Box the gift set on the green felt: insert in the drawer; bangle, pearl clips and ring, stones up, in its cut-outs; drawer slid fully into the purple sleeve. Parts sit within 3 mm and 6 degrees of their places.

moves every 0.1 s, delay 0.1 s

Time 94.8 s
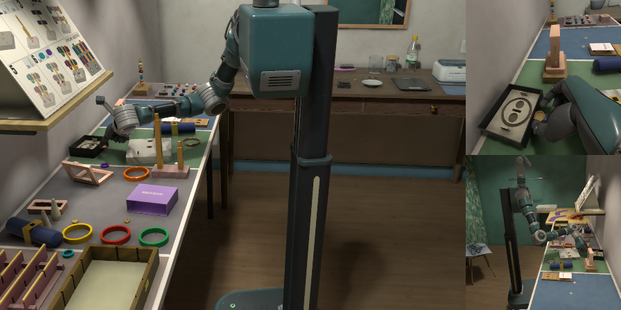C525 R386671630436576514521500598011t515527623i516564624m506543574r490540565l479539559e481633641

Rt499493502i498509502m500500501r500500502l500500501
hold
R501500499m500500501r500500501
R500504499
R500508498i500501500
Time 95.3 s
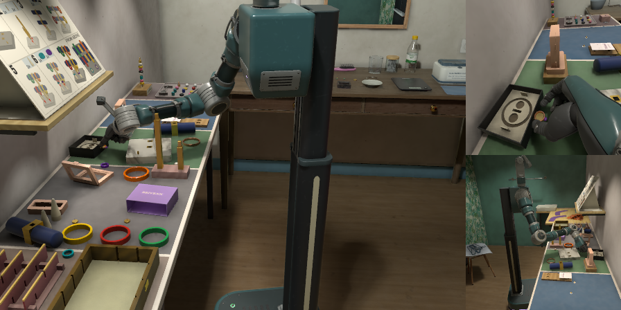C525 R386671630436575514520499598016t515525624i515569625m506543574r490540566l478539559e481633641

R500509498501500500500
R501508499
hold
hold
hold
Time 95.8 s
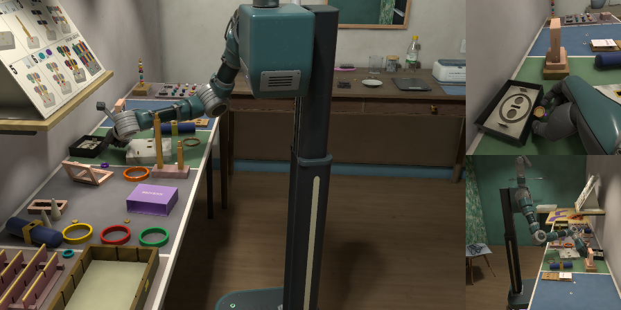C525 R385675629436575514520499598017t515524625i515569625m506544574r490540566l478539559e481633639

Rt500506500i500496500
hold
Rt500506500i500496500
Rt500505500i500496500
Rt500505500i500496500
Rt500501500i500499500
